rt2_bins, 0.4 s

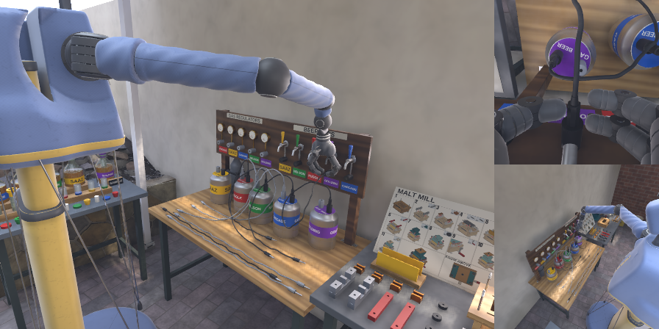R 941 -537 360, 20 0 -98, -11 99 -2, 21, tips 0 -23 159, 15 21 160, -15 21 160. Base. Camera -210 -1355 845, 61 73 -31, 77 -63 2

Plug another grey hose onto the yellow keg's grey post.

0 128 128 128 128 128 128 219 128 129 128 128 127 128 128 127 128 128 128 128
